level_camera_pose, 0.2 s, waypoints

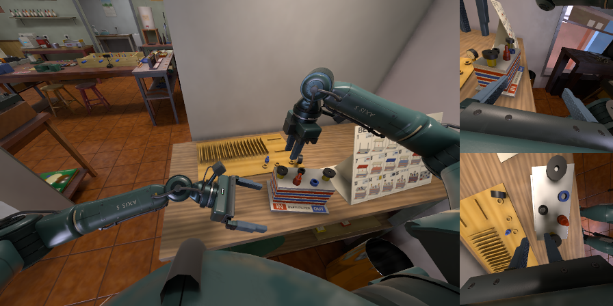R 198 327 370, -2 100 0, 10 0 -100, 31. L 77 375 209, 96 29 -6, -6 0 -100, 110. Base. Camera 509, 0 67 74, 100 0 0
R550582343498600500510500400031 L519594302596529494494500400110 B500500500

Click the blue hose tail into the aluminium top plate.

R546582357499600500507500400031
